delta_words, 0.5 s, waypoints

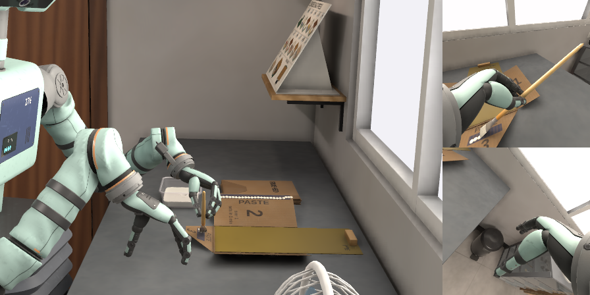R -98 463 1170, 0 100 0, 99 0 -15, 81, tips 13 -10 103, 18 89 104, 3 90 105. L -26 510 1544, 1 75 -66, -100 0 -2, 5, tips 13 -31 105, 18 -48 106, 4 -49 105. Base. Camera 606, 1 23 97, 100 -3 0

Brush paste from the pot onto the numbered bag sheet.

R right 0 L up 1 near 42 tipaway 0 close 5t500491497i500506497m500503499 B500500500
